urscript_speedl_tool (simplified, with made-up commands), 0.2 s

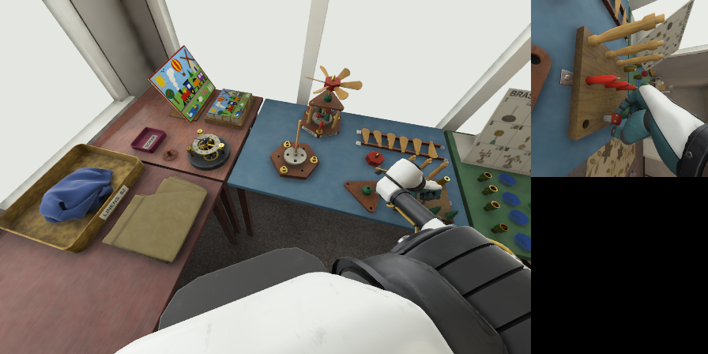R 566 680 329, 33 82 -47, 83 -1 56, 12, tips 15 27 124, 16 64 126, 6 44 70, -9 40 62, -21 39 56. Base. Camera 732, 0 83 55, 100 0 0

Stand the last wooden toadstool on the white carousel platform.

speedl(in_tool([-0.035, -0.002, -0.043, 0.00, 0.00, 0.00]), a=5)
rq_move(255)
set_thumb([0.000, 0.000, 0.000])
set_index([0.000, 0.000, 0.000])
set_middle([0.000, 0.000, -0.007])
set_ring([0.000, 0.000, -0.006])
set_little([0.000, 0.005, -0.009])
set_base([0.000, 0.000, 0.00])
